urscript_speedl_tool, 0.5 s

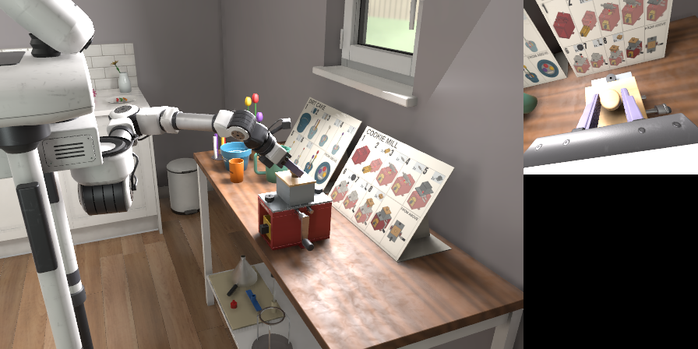R 95 498 1220, 68 69 25, 35 0 -94, 37. Base. Camera 716, 0 39 92, 100 1 0

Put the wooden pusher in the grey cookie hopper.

speedl(in_tool([0.015, 0.000, -0.015, 0.00, 0.00, 0.00]), a=5)
rq_move(125)
set_base([0.000, 0.000, 0.000])
